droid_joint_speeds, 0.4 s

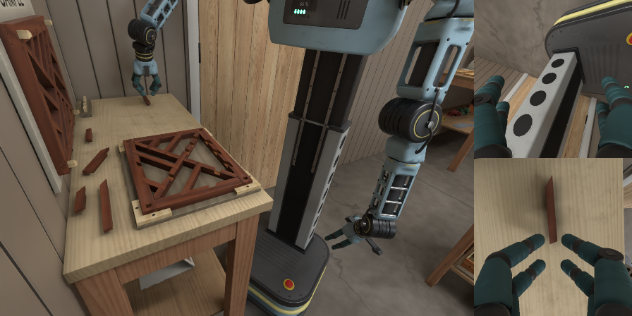R joints 40 109 -83 109 -108 56 41, 224 -600 942, -13 -29 -95, -88 47 -2, 19, tips 19 -17 131, 19 18 131, -19 18 131, -19 -18 131. L joints 4 9 -41 6 -108 47 -49, 26 232 562, -51 -32 -80, 84 -37 -39, 112, tips 19 66 131, 19 -66 131, -19 -66 131, -19 66 131. Torso joints 822. Base. Camera 760 237 1220, -70 -49 -52, -60 80 6

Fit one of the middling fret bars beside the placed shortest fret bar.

[-0.10, -0.08, -0.11, -0.36, 0.08, -0.24, -0.34, 0.83, 0.000, 0.000, 0.000, 0.000, 0.000, 0.000, 0.000, 0.000, 0.000, 0.000, 0.000, 0.000, -0.01, 0.01, 0.00, 0.02, 0.00, 0.00, 0.01, 0.00, 0.000, 0.000, 0.000, 0.000, 0.000, 0.000, 0.000, 0.000, 0.000, 0.000, 0.000, 0.000, 0.000, 0.000, 0.000, 0.000]
